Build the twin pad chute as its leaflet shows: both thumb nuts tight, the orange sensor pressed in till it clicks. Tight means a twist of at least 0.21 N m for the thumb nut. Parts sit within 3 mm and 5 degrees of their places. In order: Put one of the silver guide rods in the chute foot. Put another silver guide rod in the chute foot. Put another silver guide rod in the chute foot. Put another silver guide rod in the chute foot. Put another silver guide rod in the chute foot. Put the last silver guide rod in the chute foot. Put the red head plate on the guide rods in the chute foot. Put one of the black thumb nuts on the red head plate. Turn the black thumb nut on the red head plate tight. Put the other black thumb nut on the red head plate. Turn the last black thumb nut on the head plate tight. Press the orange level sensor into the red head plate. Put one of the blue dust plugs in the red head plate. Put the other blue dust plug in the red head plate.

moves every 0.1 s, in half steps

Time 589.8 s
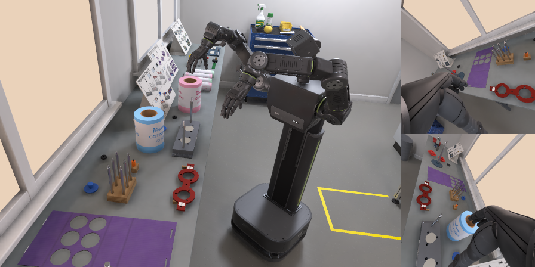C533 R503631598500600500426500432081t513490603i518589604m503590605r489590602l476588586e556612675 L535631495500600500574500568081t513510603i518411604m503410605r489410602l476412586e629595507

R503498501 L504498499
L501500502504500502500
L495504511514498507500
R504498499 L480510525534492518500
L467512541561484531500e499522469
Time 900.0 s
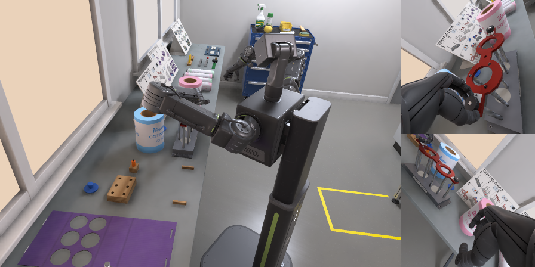C533 R554672664500600500400500494020t514516591i514561591m505536562r491533556l482533550e628619615 L487684560500600501562501422024t513481605i520444606m506444606r492466555l482467550e467614479

Lt501488496i499503498m499503497r500500499l500500499
Lt502476491i498510496m499510494r500500497l500500498
Lt503468487i498515495m499515494l501500498
Ll501500498
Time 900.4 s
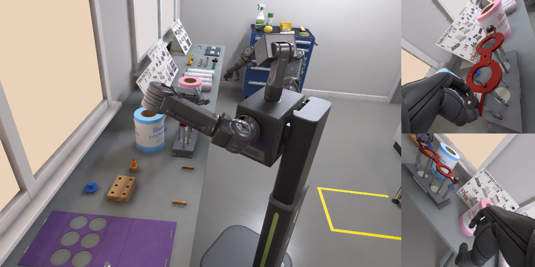C533 R554672664500600500400500494020t514516591i514561591m505536562r491533556l482533550e628619615 L488685560500600501562501422022t513478604i520444605m505444604r492466553l482467548e467614479

L499498498500514500500t503468487i498516495m499516494r500500498l501499498
L499498498500544500500t503468486r500500498
L499498498500572500500r500500498l500500498
L499498498500588500500r500500498l500500498e492500455
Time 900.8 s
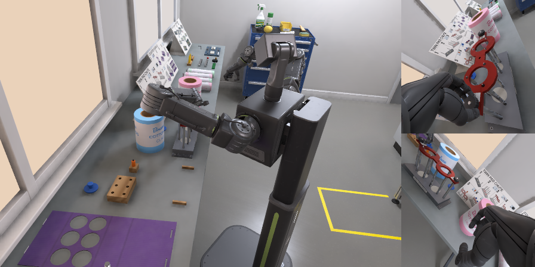C533 R554672664500600500400500494020t514516591i514561591m505536562r491533556l482533550e628619615 L487685560500600500545500411021t514478604i520445605m503445604r492466551l483466546e466614475

L500498500500594500500
L500498500502596499500t501468486i498517494r500500498l500500498
L501498502502596499500
L501498502504594499500
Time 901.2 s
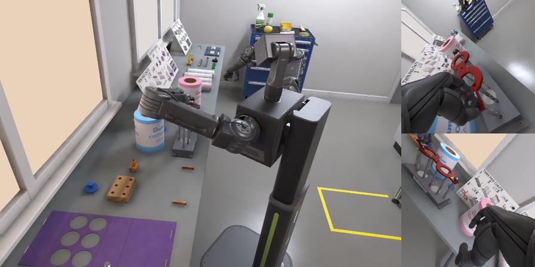C533 R554672664500600500400500494020t514516591i514561591m505536562r491533556l482533550e628619615 L487685560500600499491499400020t515478604i521445605m503446604r492466549l482467544e465615470

L501498502504594499500t500468486r500499499l500499499
L501498502503596498500
L503498501502596499500
L503498501502596499500e499560549
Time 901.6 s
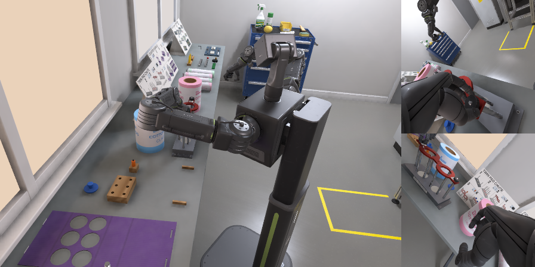C533 R554672664500600500400500494020t514516591i514561591m505536562r491533556l482533550e628619615 L487685561499600500440499420020t515479604i521445605m503446604r492465548l482466543e462628471

L503498501502582499500t499467485i496516494m501513494r500499499l500499500
L503498501502554499500
L503498501
hold
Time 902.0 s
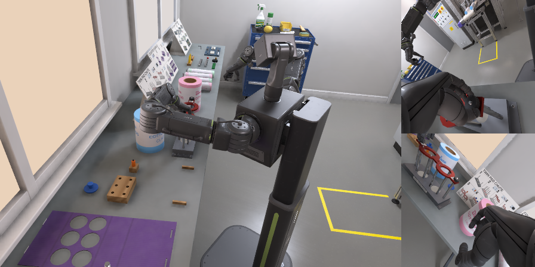C533 R554672664500600500400500494020t514516591i514561591m505536562r491533556l482533550e628619615 L487685561500600501415500447021t513479604i520445605m504446604r492464547l482465543e463633477

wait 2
Lt499481494i499509497m500507497
Lt500498500i500501500m500501500
Lt500501500i500499500m500499500
Lt500501500i500498500m500498500
